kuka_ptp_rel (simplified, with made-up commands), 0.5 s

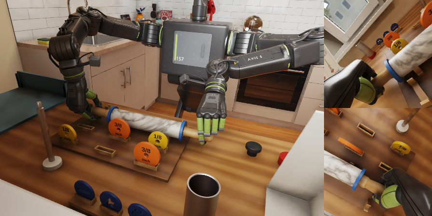R joints 106 30 -116 65 121 -82 35, 521 -184 40, -69 16 -70, 71 0 -70, 2, tips 16 39 123, 19 65 125, 6 46 63, -10 43 56, -22 42 51. L joints 105 43 -115 122 34 -74 94, 526 169 28, 29 12 -95, -96 -2 -29, 0, tips 16 -34 122, 18 -51 122, 7 -46 62, -10 -42 56, -22 -42 51. Torso joints 326. Camera 1047 240 378, -84 -32 -44, -38 93 4

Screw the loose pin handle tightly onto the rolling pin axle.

R: PTP_REL {A1 0.86, A2 0.83, A3 -0.13, A4 2.93, A5 -1.50, A6 1.64, A7 1.05}
R: GRIP(7.5)
R: SET_thumb({thumb_x -6.0, thumb_y -36.0, thumb_z 16.4})
R: SET_index({index_x -0.4, index_y 31.6, index_z 12.6})
R: SET_middle({middle_x -0.2, middle_y 1.3, middle_z 1.0})
L: PTP_REL {A1 0.72, A2 0.16, A3 0.45, A4 -0.91, A5 3.35, A6 0.86, A7 -2.15}
L: GRIP(5.0)
L: SET_thumb({thumb_x -2.2, thumb_y 30.8, thumb_z 11.5})
L: SET_index({index_x -5.5, index_y -28.0, index_z 14.5})
